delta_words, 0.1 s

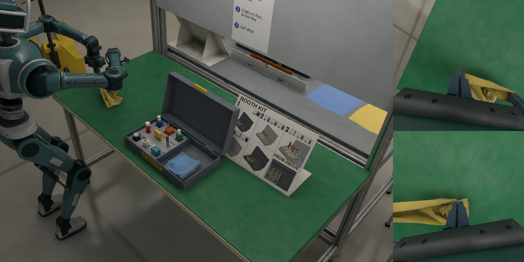R -425 1214 1798, 0 100 2, 91 0 -42, 2. L -562 1203 1903, 1 100 2, 91 0 -41, 2. Base. Camera 2094, 1 65 76, 100 -1 0

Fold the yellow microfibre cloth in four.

R left 1 up 28 away 3 ccw 2 tipright 1 open 2 L right 1 up 25 away 10 tipaway 1 cw 3 tipright 1 open 1 B500500500
